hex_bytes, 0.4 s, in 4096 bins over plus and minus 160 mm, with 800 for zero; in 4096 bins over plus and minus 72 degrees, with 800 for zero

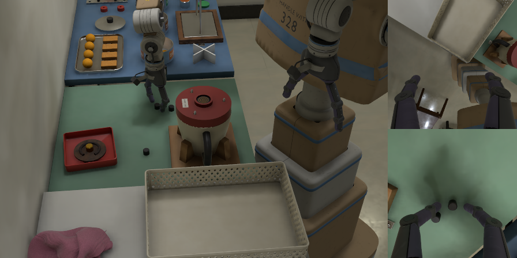R -123 1082 1397, 0 100 0, -59 0 81, 44, tips 0 -30 146, 0 30 147. L 255 721 913, 0 100 0, -63 0 78, 126, tips 0 75 146, 0 -74 147. Base. Camera 1103, 0 65 76, 100 0 0

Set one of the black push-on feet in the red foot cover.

7FF80580D800800800C4B8008498008007B6800800800800800800800000800800800800800800800800800
